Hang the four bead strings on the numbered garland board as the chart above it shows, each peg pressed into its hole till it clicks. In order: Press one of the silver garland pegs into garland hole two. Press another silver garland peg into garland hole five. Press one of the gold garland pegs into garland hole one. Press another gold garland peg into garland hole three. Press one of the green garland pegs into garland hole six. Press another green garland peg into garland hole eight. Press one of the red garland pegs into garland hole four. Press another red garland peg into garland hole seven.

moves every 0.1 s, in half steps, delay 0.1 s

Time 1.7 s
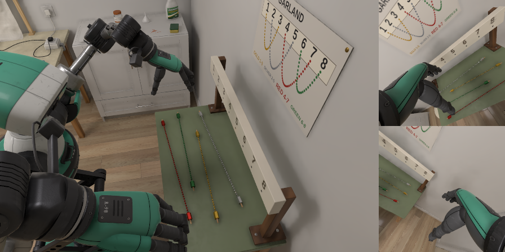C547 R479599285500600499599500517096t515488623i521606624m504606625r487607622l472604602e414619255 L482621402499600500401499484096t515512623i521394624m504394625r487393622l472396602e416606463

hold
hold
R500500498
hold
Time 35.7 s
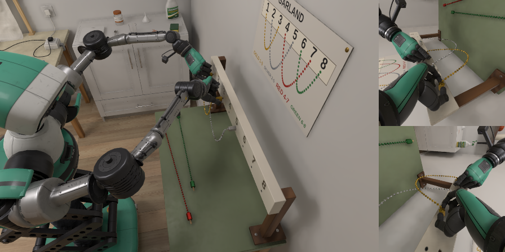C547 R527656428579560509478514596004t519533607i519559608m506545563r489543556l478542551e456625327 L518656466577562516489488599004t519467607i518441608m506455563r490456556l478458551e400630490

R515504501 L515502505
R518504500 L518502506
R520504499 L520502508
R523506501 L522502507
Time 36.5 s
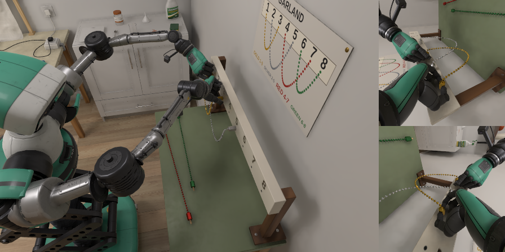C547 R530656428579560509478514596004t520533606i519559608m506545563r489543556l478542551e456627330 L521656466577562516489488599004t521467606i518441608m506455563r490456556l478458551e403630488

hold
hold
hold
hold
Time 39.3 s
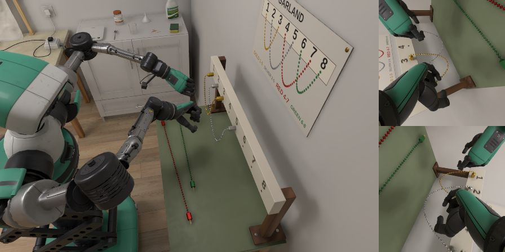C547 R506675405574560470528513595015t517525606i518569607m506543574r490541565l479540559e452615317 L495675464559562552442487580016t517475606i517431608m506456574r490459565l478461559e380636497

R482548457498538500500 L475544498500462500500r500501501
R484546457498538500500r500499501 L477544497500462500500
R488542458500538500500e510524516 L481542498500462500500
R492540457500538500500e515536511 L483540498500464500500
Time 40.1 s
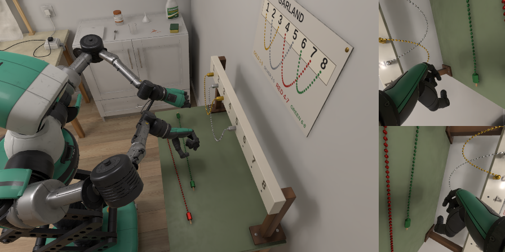C547 R500693385547560435574513566015t517525606i518569607m506543574r490540566l479540559e456624322 L486694465522562575408487538016t517475606i517431608m506456574r490460566l478461559e393636494

R498534457500538500500 L488532501502464500500
R498540457498536500500 L487540499500464500500
R500538457498536500500 L490538500500462500500
R503542458500536500500 L492542502500464500500
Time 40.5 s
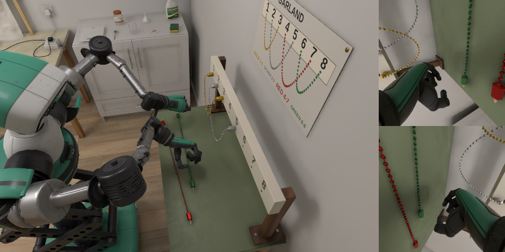C547 R499701375528560425589513544015t517525606i518569607m506543574r490540566l479540559e457630324 L482701466501562579401487511016t517475606i517431608m506456574r490460566l478461559e404637489

R504546462500530500500 L494546501500470500500
R505546468500524500500 L497546503500478500500e536512477
R505538478500516500500 L498538502500484500500
R503526487500510500500 L500526500500490500500
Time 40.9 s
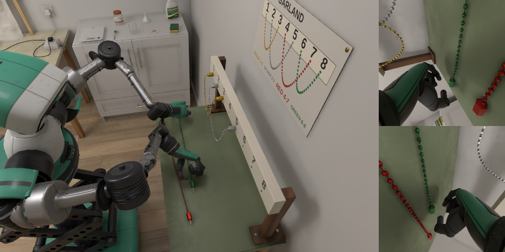C547 R500710368514560421596513527015t517525606i518569607m506543574r490540566l479540559e458636325 L481711466487562578401487493016t517475606i517431608m506456574r490460566l478461559e412640484

R501512494 L500512500
hold
L500498500
hold
hold
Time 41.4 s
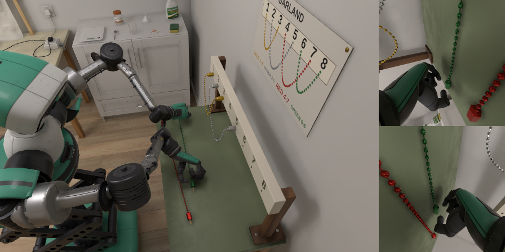C547 R500712368512560421596513525015t517525606i518569607m506543574r490540566l479540559e459638325 L481712466485562577401487491016t517475606i517431608m506456574r490460566l478461559e413641483

R498506502498498500500 L498506498
R498514502 L496514499
R498518502 L496518499
R500516500 L498516500
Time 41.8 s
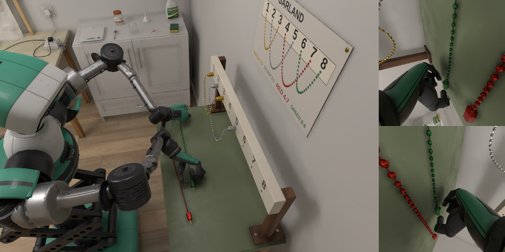C547 R500714368513560421596513525015t517525606i518569607m506543574r490540566l479540559e459639326 L481715466485561577401487491016t517475606i517431608m506456574r490460566l478461559e413642483

R500514500 L500514500
R500510500 L500510500
hold
L498502498
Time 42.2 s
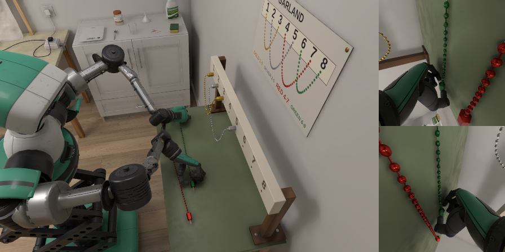C547 R500716368513560421596513525015t517525606i517569607m506543574r490540566l479540559e459640327 L481717466485561577401487491016t517475606i517431608m506456574r490460566l478461559e414643483

hold
Li500501500
Rt501503500i500498500 L500502500t500497500i500503500
Rt500505500i500496500 Lt501495500i501505500
L500502500500502502500i501505500
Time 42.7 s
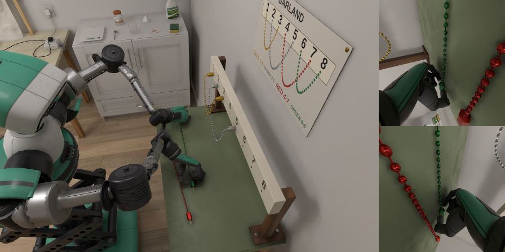C547 R500717368513560421596513526012t517528606i517567607m506543574r490540566l479540559e459641327 L481717466485562577401487491013t517472606i517433608m506456574r490460566l478461559e414643483

Rt500503500i500496500 Lt500497500i501505500
Ri500496500 Li501505500
Ri500496500 Li501505500
Rt500502500i500495500 Lt500498500i501505500
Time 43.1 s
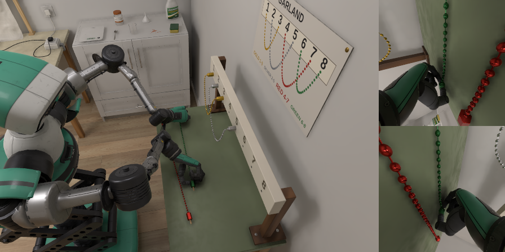C547 R500717368513560421596513526007t517531606i518563607m506543574r490540566l479540559e459641327 L481717466486561578401487492007t517469606i518438608m506456574r490460566l478461559e414643483

Rt500503500i500495500 Lt500497500i500505500
Rt500502500i500498500 Lt500499500i500501500
Rt501505497i501495497m500500498r500500499l500500499 Lt501494497i501506496m500500499r500500499l501500499
Rt502512493i503489493m500500497r500500497l500500497 L498502500t502488493i503512492m500500497r500500497l501500497
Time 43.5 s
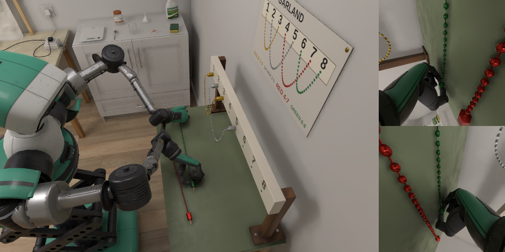C547 R500717368513560421596513526005t517532607i518561608m506543574r490540566l479540559e459641327 L481717466486561578401487492005t518468607i518440608m506456574r490460566l478461559e414643483

Rt502513493i503488493m500500497 Lt502483490i504517489
Rt501509496i501492496m500500497r500500497 Li503516491m500500497r500500497
R498496502500498500500t501512495i501488495m500500497r500500497l501501498 L500496498t501483490i503517490m500500497r500500497l501500498
R497488503500496500500t501514493i501487494m500500497l501501498 L500488498500504500500i503517491m500500497r500500497l501499498
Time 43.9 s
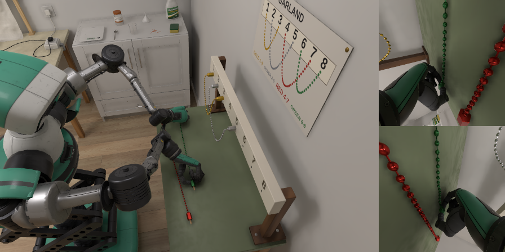C547 R500716368513560421596513526003t518533606i519560607m506543570r490540562l479540556e459640326 L481717466485561578401486492004t519467606i518440607m506456570r490460562l479461556e414643483

R499476504500490500500t500510495i501490496m500500497r500500497l501501498e499476494 L499476496500510500500t500484491i503516492m500500497r500500497l500499498
R497470507500484500500t500507495i500493496m500500497r500501497l500500498 L500470492500516500500t500489493i502511494m500500497r500500497l500500498
R496470509500480500500m500500497l500500498 L500468490500518500500t499492495i500508496m500500497l500500498
R496472509500482500500m500500497r500501497l500500498e499486480 L500470492500518500500m500500497r500499497l500499498e480482511
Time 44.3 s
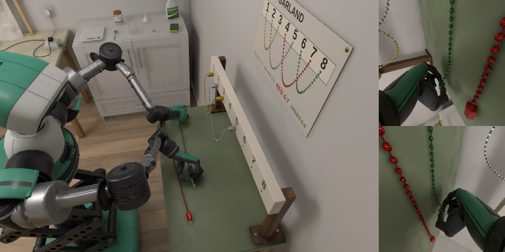C547 R499711370522560423593513536003t518533606i518560607m507543566r490541559l479541553e458635324 L481711465494561579401486502004t518467607i519441608m506456566r491460559l479460553e410641486

R499482504500490500500t500508496l500501498e501496485 L499484496m500500497
L500494498500504500500m500499498l500499499
Rm500501499r500501499l500501499 Lr499499499l500499499
hold
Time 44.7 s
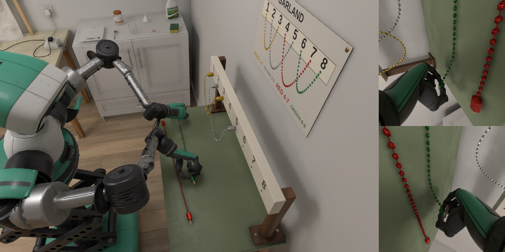C547 R500709370525560424591513540003t518533606i518560607m507544564r490541557l478542551e459635322 L481709464498561579401486508004t518467607i518441608m506455563r490459557l479459551e408639487

R500496500500498500500 L500496500
R500478500500492500500m500501499r500501499 L502478500500506500500r500498499
R504458499500486500500 L503458497500514500500
R507442496500478500500 L507442494500522500500
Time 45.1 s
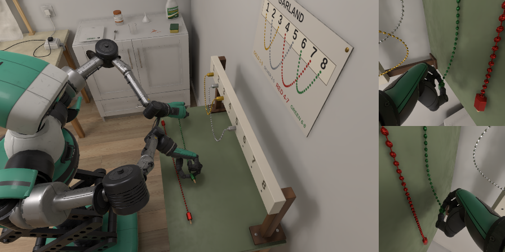C547 R500704371529560425588513545004t518533606i518560607m506545563r490543556l478542551e458632320 L482705464501562579402486512004t518467607i518441608m506455563r490457556l478458551e406638488

R512434491500470500500 L512434489500530500500e464476514
R519432483502466500500 L521432477500536500500
R523436476502462500500 L526434463498538500500i502509495
R526444469500460500500t501509495i502491495 L530442450498538500500t501489494i502511494
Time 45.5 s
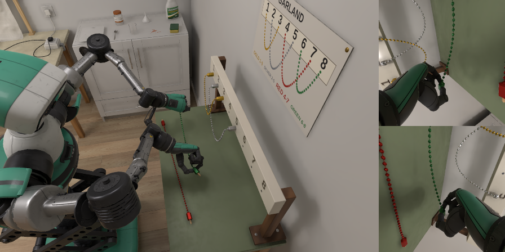C547 R504691368546560435575513565004t518533606i518560607m506545563r490543556l478542551e455623305 L487691459521562576408486536004t518467607i518441608m506455563r490457556l478458551e399633491

R526446463500462500500t501511494i502489494e467474409 L533446439500538500500t501487493i503512493
R527448457500464502500t501513493i502488493e460480405 L532450427500538500500t501486492i503514492e515474486
R526452451500464502500t502515491i503486492e455492404 L530452417498536500500t501484490i503515490e524470478
R524456445500468500500t501517490i503485491e452502406 L530454409498532500500t501482489i501517489e533472474
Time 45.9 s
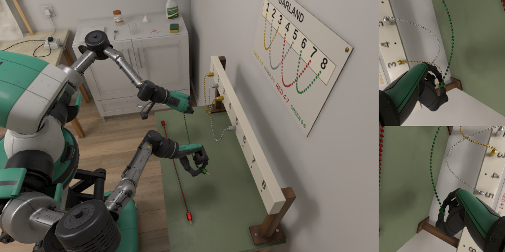C547 R511680360562561450554514583004t518533606i518560607m506545563r490543556l478542551e447619285 L494680443541562567421486560004t518467607i518441608m506455563r490457556l478458551e402628488

R523462441500470500500t502518490i504484491e450508415 L531462403498530500500e542476468
R523464441500472500500t502519489i504483490e447512422 L531466401498530500500e545476463
R523466441500474500500e449514432 L531466401500528498500t502482489e544476459
R522468442500474502500e451518439 L529466401500526498500e543478455
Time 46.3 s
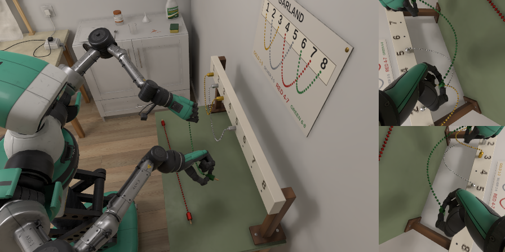C547 R516672348571561464535514593004t518533606i518559608m506545563r490543556l478542551e436622269 L501673422554563556436486576004t518467606i520441608m506455563r490457556l478458551e411623480

R523468439500474502500e455526445 L529466401498526500500e541482454
R523470439500474500500e460536452 L531468401498528500500e540486452
R525468439498474500500 L533468400498528500500e538486450
R525470441498472502500 L533468402498528500500e540490444
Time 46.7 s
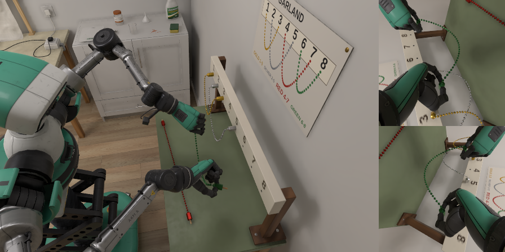C547 R521666335576562479516514598004t518533607i518559608m506545563r490543556l478542551e427628259 L508666400564563544453487587004t518467607i520441608m506455563r490457556l478458551e421619468

R526468443500470500500 L533470404500528498500e537492444
R535470445500468500500 L537470410500532498500e533498447
R542474449498466502500 L543474420498536500500e532508452
R549478462500466502500 L552478439498534500500
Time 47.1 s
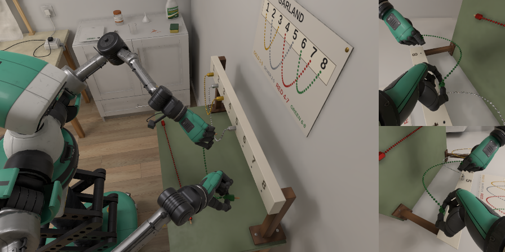C547 R528660324578563496494514599004t519533607i518559608m506545563r490543556l478542551e425631256 L517659380572564528474487596004t518467607i520441608m506455563r490457556l478458551e428618457

R550480476500470500500 L554482459498528498500
R541490491500480500500 L547490481498518498500
R531492501500490498500t500517490i503484491 L536494496500510498500
R517496502t500513493i503488494m500500499r499501499l500500499 L519498502
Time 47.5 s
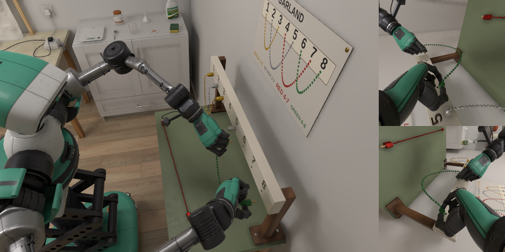C547 R538657321578563508479514597004t519533607i518559608m506545563r490543556l478542551e432631261 L527657373575563517488488599004t518467607i520441608m506455563r490457556l478458551e433623450

Rt499509495i501492496 Lt501484490i501515491
R498498500 Lt501489493i501511494m500499499
Ri499492496 Lt500492495i499508496l500500499
Rm500500501l501500501 Li499508496
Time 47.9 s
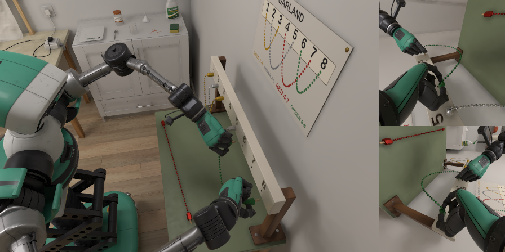C547 R538657321578562508479514597004t517533606i518560608m507545562r489543555l478542550e432631262 L528657373576563517488488599004t518467606i520441608m506454562r490457556l478458551e433623450

hold
Lm500501500
L500498502
hold
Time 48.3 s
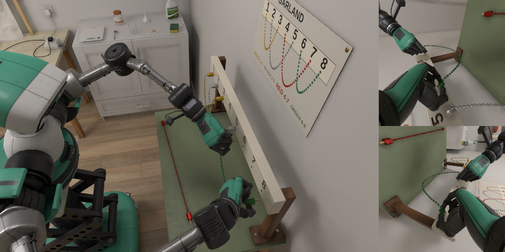C547 R538657321578562508479514597004t517533606i518560608m506545563r489543555l478542551e432631262 L528657374576563517488488599004t518467606i518441608m506455562r490457556l478458550e433624450

hold
L498500500
hold
hold
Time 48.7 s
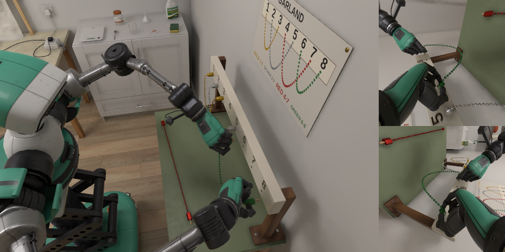C547 R538657321578562508479514597004t517533606i518560608m506545563r489544555l478542551e432631262 L528657374576563517488488599004t518467606i518441608m506455562r490457556l478458550e433624450

hold
hold
hold
hold
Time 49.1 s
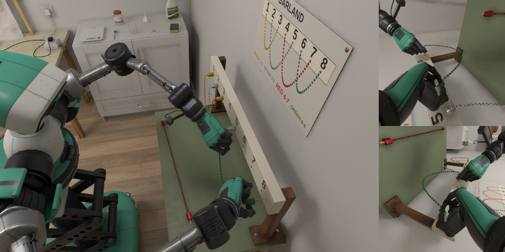C547 R538657321578562508479514597004t517533606i518560608m506545563r489544555l478542551e432631262 L528657374576563517488488599004t518467606i518441608m506455562r490457556l478458550e433624450

hold
hold
hold
hold
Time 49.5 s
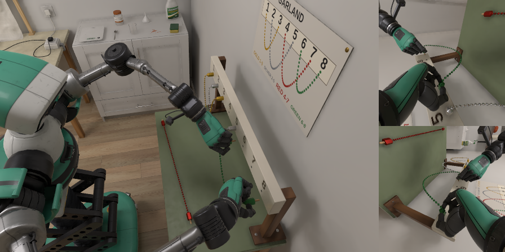C547 R538657321578562508479514597004t517533606i518560608m506545563r489544555l478542551e432631262 L528657374576563517488488599004t518467606i518441608m506455562r490457556l478458550e433624450

R497500513502502500500 L503500487
R496500526502504500500 L504500474
R498500529t502509496 L508498472
R503500524502504498500 L511498477500500498500
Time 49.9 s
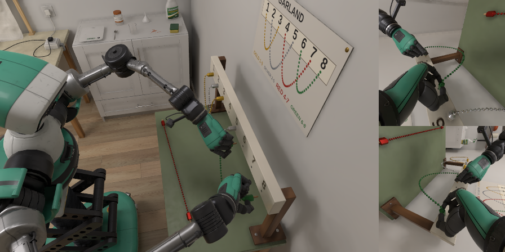C547 R538657325578562507480513597004t517533606i518560608m506545563r489544555l478542551e433630262 L529657370576563517488488599004t518467606i518441608m506455562r490457556l478458550e435624446

R506500519 L513498485
R511500512 L513498493
R512500508 L514500499
R513500503 L515500503
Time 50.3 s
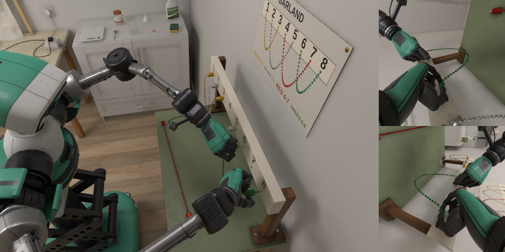C547 R540657328579561507482513597004t518533607i518559608m506545563r489544555l478542551e435630264 L532657368576563517488488599004t518467606i518441608m506455562r490457556l478458550e436625443

R513498501 L513500503
R509498502 L509498502
R504498501
hold
